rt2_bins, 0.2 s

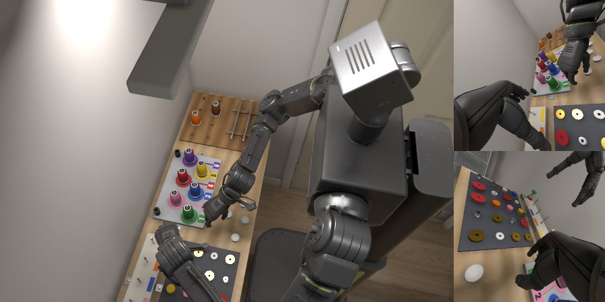R 367 54 81, 0 -1 -100, 73 69 0, 25, tips 13 13 104, 13 65 105, 6 37 62, -8 34 55, -18 33 50. L 452 189 196, 0 0 -100, -57 82 0, 81, tips 13 10 103, 18 -89 104, 3 -89 105, -11 -90 102, -24 -88 86. Base. Camera 236 504 1201, 12 -54 -83, -98 -21 0

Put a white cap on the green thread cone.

0 100 134 113 128 128 128 177 128 128 128 128 128 128 128 128 128 128 128 128 128 128 128 128 128 128 128 128 128 0 128 128 128 128 128 128 128 128 128 128 128 128 128 128 128 128 128 128
